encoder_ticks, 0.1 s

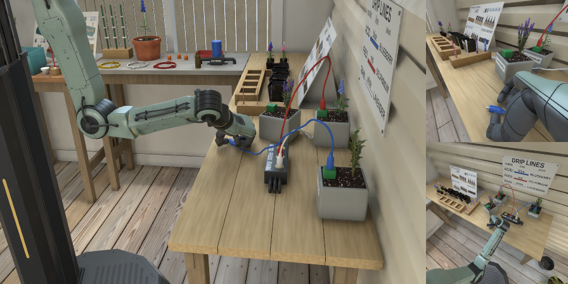R joints 21 4 102 42 -87 -20, 540 14 817, -14 48 -87, 97 26 -2, 15, tips 22 33 129, 23 80 131, 8 53 90, -13 48 79. Torso joints 640. Base. Camera 384 -1158 1385, 7 90 -43, 99 -10 -5
2284,2093,3209,2523,1053,1821,15,22,33,129,23,80,131,8,53,90,-13,48,79,640,0,0,2048

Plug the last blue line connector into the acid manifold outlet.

2283,2090,3196,2520,1067,1811,15,22,32,128,23,81,130,8,53,90,-13,49,79,640,0,0,2048
